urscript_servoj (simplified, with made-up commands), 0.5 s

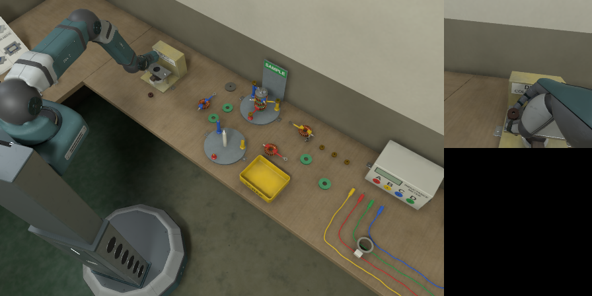R joints -1 89 71 -29 49, 727 45 88, 34 46 -82, 81 -59 0, 15, tips 15 24 124, 16 64 125, 6 44 73. Torso joints 937. Base. Camera -320 -703 1279, 49 19 -85, 29 -95 -5
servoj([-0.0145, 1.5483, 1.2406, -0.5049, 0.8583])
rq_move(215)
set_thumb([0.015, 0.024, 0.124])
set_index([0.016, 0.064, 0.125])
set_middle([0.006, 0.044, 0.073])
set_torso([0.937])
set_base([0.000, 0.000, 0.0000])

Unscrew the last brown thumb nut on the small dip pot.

servoj([-0.0161, 1.5464, 1.2454, -0.5074, 0.8591])
rq_move(255)
set_thumb([0.016, 0.042, 0.119])
set_index([0.018, 0.045, 0.119])
set_middle([0.006, 0.044, 0.065])
set_base([0.000, 0.000, 0.0001])
